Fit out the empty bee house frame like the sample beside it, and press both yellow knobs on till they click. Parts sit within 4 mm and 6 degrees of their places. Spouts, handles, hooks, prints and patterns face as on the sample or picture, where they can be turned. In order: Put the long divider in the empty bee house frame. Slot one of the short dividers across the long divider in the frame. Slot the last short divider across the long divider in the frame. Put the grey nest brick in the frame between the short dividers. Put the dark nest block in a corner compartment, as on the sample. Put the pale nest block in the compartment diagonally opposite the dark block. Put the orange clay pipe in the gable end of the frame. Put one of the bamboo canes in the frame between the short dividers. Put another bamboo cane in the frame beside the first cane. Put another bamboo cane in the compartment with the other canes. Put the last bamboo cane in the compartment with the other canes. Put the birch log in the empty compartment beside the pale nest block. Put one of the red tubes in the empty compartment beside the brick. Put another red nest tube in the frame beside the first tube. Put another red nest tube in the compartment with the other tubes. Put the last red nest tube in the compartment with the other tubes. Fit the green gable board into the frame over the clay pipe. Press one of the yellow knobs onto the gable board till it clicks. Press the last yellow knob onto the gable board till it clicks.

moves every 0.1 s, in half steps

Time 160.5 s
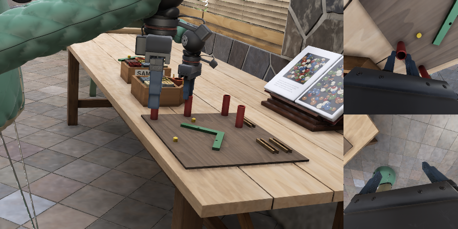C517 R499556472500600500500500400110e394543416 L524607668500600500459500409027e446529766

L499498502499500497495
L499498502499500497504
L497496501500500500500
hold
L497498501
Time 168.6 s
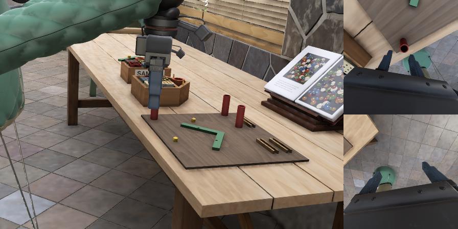C517 R499556472500600500501500400110e395544416 L493598652500600500458500409044e443522766

L501502487
hold
hold
hold
hold
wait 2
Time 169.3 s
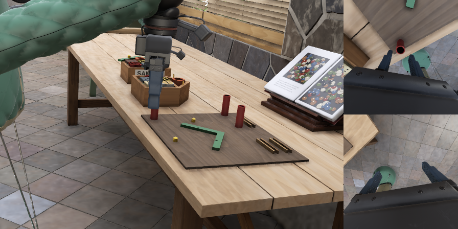C517 R499556472500600500500500400110e394544416 L493598650500600500458500409044e444522765

L498498506
hold
hold
hold
L497510501
L497524501
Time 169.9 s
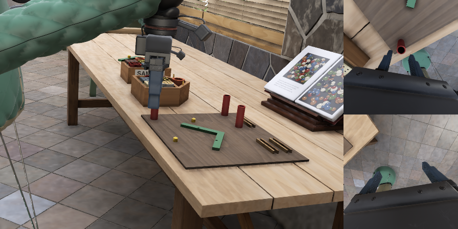C517 R499556472500600500500500400110e394543416 L493599651500600500458500409044e444522765

L497534503
L497532503
L497524503
L497512501
L499504502
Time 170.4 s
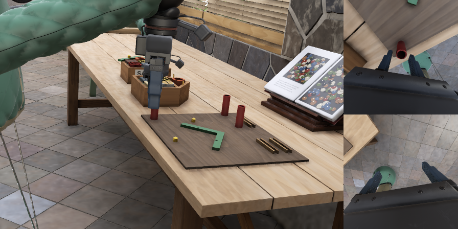C517 R499556472500600500500500400110e394544416 L493606651500600500458500409044e445526765

hold
hold
L497498501500500500495
hold
L497498501500500500495
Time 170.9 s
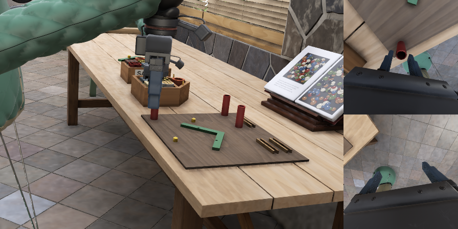C517 R499556472500600500500500400110e394544416 L493607651500600500458500409039e446526765

hold
L499498502501500498495
hold
L497498501498500499495
hold
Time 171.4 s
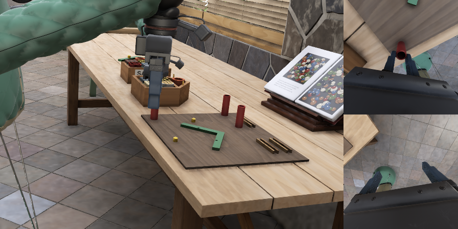C517 R499556472500600500500500400110e394544416 L493607651501600500458500409027e446526765

L497498501500500500495
hold
L499498502500500500495
L499498504500500500504
hold
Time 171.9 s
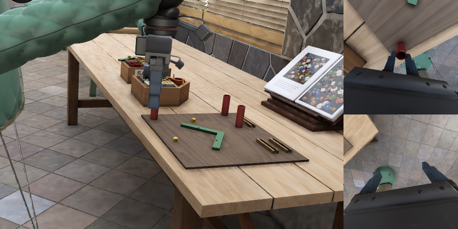C517 R499556472500600500500500400110e394544416 L493607651500600500458500409026e446526765

hold
L497498501
L497494501
L497476503e501488496
L497452507e493478501
L496426520e480476511
L491412537e464478524
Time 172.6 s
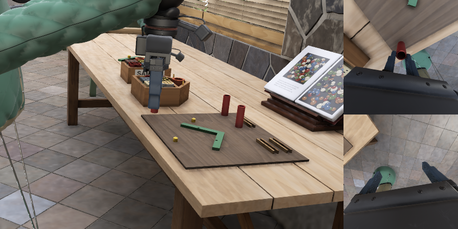C517 R499556472500600500500500400110e394543416 L493598652500600500458500409026e442522767

L486414561e445482540
L482428583e429494553
L478454601e420512560
L477472609e415526561
L476488613e411534559
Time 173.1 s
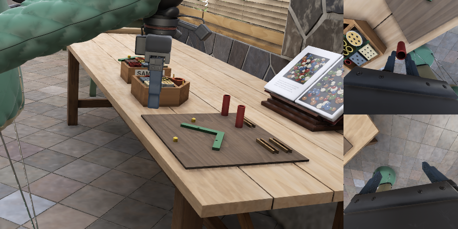C517 R499556472500600500500500400110e394543416 L488583674501600500458500409026e422523782

L477494611e414540554
L479498612e413540549
L479498612500502500500e410542546
L477498616e412542538
L475498615
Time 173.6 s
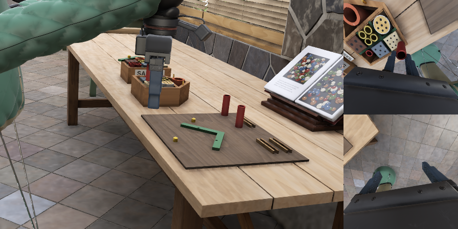C517 R499556472500600500500500400110e394543416 L483582703500600499457500410026e396534795

L476498613
L477498609
L479498606
L479500599
L482500583
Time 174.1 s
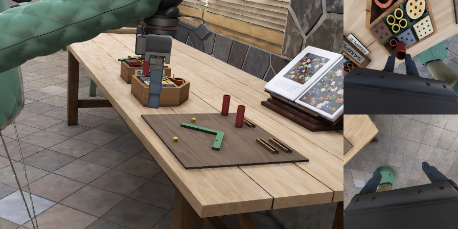C517 R499556472500600500500500400110e395543416 L477583731500600499458499409026e374546801

L487500559
L491500539
L494502526
hold
hold
